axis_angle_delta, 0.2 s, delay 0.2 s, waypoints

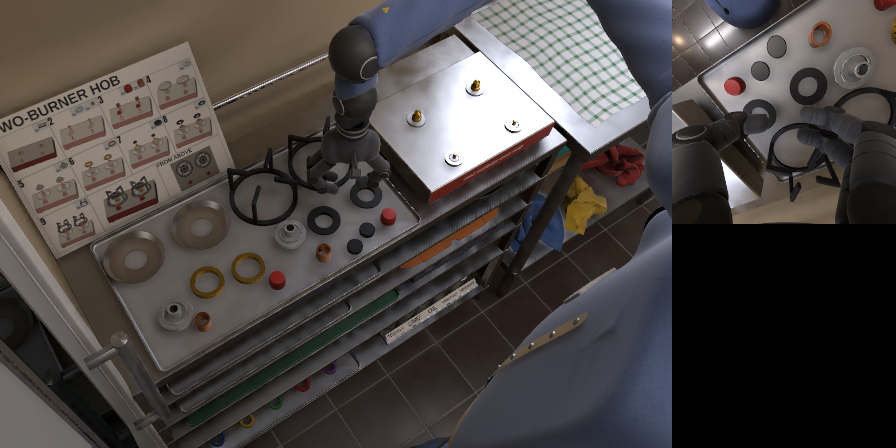R 649 -158 103, 0 0 -100, 68 73 0, 34, tips 0 -29 159, 15 27 160, -15 27 160. Base. Camera 143 457 1229, 34 -40 -85, -71 -70 4

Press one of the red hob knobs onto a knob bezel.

position: -1.1 9.8 -0.9; rotation: 0.02 0.00 1.00 15.1; gripper: 3.3; thumb: 0.0 0.0 0.0; index: 0.0 0.0 0.0; middle: 0.0 0.0 0.0
base: 0.0 0.0 0.0
